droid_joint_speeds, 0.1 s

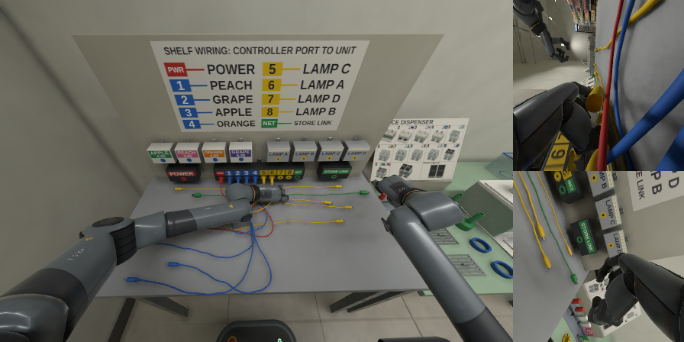R joints -21 42 7 129 9 -57 0, 480 -465 142, 26 -53 -81, 96 22 17, 16, tips 17 24 107, 26 68 109, 6 44 75, -13 41 67. L joints 48 31 -76 85 51 -4 -48, 606 -106 13, 69 -35 -63, 28 94 -22, 15, tips 16 -25 107, 26 -69 109, 6 -44 75, -13 -40 67. Torso joints 698. Base. Camera 131 -2 617, 72 -2 -70, -3 -100 0

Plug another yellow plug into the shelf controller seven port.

[0.00, 0.00, 0.00, 0.00, 0.00, 0.00, 0.00, 0.84, 0.000, 0.000, 0.000, 0.000, 0.000, 0.000, 0.000, 0.000, 0.000, 0.000, 0.000, 0.000, 0.00, 0.00, 0.00, 0.00, 0.00, 0.00, 0.00, 0.82, 0.000, 0.000, 0.000, 0.000, 0.000, 0.000, 0.000, 0.000, 0.000, 0.000, 0.000, 0.000, 0.000, 0.000, 0.000, 0.00]
